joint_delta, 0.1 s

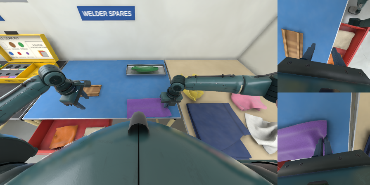R joints 78 45 -106 107 74 -67 64, 406 -177 815, 1 4 -100, 5 -100 -4, 7. L joints 26 62 -30 123 67 -96 -46, 375 295 908, 9 -5 -99, -100 0 -9, 55. Torso joints 414. Base. Head 0 52. Camera 104 0 1335, 62 0 -78, 0 -100 0

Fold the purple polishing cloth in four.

R500501501503503500501499 L501500500500500499500500 B500500500
